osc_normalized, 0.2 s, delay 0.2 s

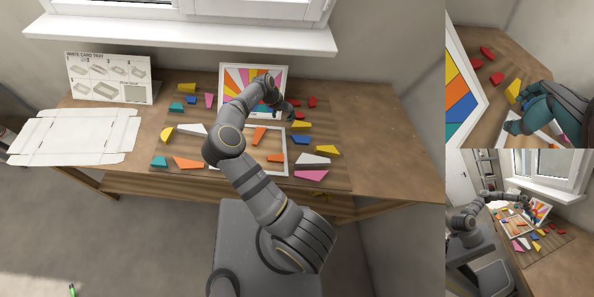R 547 -32 84, 13 -4 -99, -12 -99 2, 43, tips 13 11 104, 18 67 105, 3 67 105. Base. Camera 7 166 692, 51 5 -86, 10 -100 0

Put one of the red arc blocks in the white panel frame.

[0.230, -0.263, 0.000, -0.007, -0.111, 0.077, -0.06, 0.000, 0.000, 0.000, 0.000, 0.000, 0.000, 0.000, 0.000, 0.000, 0.000, 0.000, 0.000]
